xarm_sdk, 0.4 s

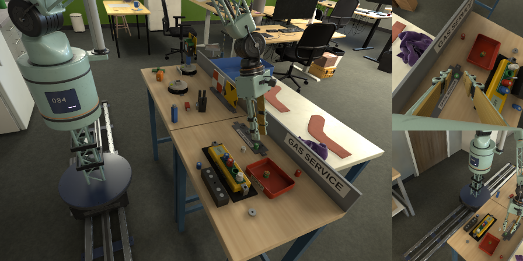R 664 743 94, 35 14 -93, 39 -92 1, 40. Camera 1197 209 646, -71 33 -62, 38 92 5
arm.set_servo_cartesian([663.7, 743.0, 94.1, 179.4, -21.9, 22.9])
arm.set_gripper_position(192)

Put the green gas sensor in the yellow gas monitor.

arm.set_servo_cartesian([661.6, 742.9, 86.8, 180.0, -21.7, 25.1])
